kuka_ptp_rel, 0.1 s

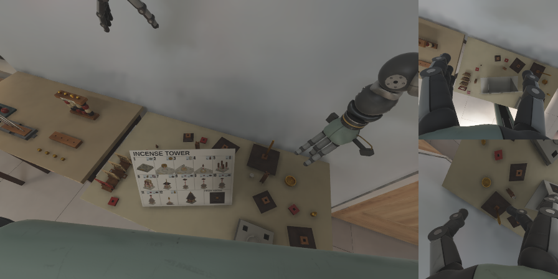R joints 119 59 -131 110 -70 9 19, 481 -366 327, 0 0 -100, -47 88 0, 73, tips 0 -48 145, 23 98 133, 0 42 146, -23 98 133. L joints 137 27 -135 69 -68 33 -141, 701 303 620, 34 0 -94, 0 -100 0, 126, tips 0 76 145, 23 -74 147, 0 -74 147, -23 -74 147. Torso joints 912. Base. Camera 128 5 848, 57 5 -82, 9 -100 0

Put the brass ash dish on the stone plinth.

R: PTP_REL {A1 -5.67, A2 0.18, A3 2.25, A4 -1.92, A5 1.77, A6 -2.67, A7 -1.45}
R: GRIP(74.6)
R: SET_thumb({thumb_x 0.0, thumb_y 3.6, thumb_z -1.0})
L: PTP_REL {A1 -0.07, A2 0.09, A3 0.05, A4 0.16, A5 0.07, A6 -0.15, A7 0.10}
SET_torso({t1 1.2})
